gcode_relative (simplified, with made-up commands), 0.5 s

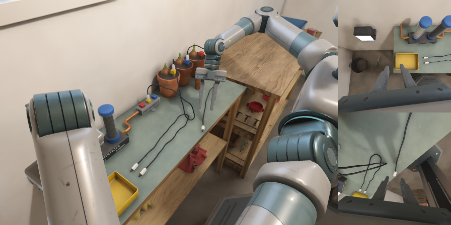R 447 -47 94, -22 46 -86, -87 -49 -4, 41. L 454 566 249, 31 4 -95, 14 -99 0, 39. Base. Camera 123 639 691, 47 -60 -65, -79 -61 0

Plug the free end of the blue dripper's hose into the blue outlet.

T1 G91 G1 X-9.9 Y16.2 Z-13.8 A5.9 B4.1 C-1.0 S40.8
